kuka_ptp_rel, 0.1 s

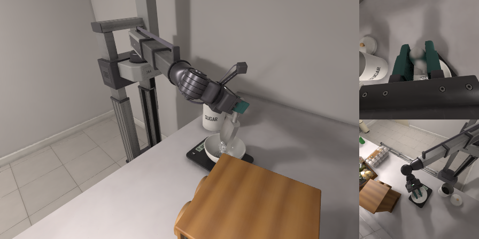R joints 26 165 165 59 -86 95, 788 -181 254, 43 74 -52, 85 -52 -4, 22. Torso joints 789. Base. Camera 1008 -687 550, -58 60 -55, 74 68 -4

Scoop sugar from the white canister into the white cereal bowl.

PTP_REL {A1 1.12, A2 -1.7, A3 -1.7, A4 3.00, A5 -0.73, A6 -1.02}
GRIP(0.3)
